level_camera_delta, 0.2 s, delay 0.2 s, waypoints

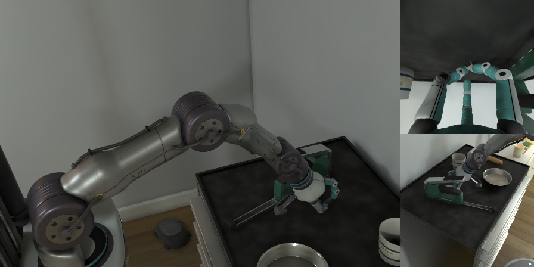R 214 809 810, 47 86 20, 4 -25 97, 21, tips 0 -5 123, 15 8 119, -26 15 123. Camera 837, -6 57 82, 99 11 0

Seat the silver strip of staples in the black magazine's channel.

R494503497500500500501t500495500i497498501m501500500
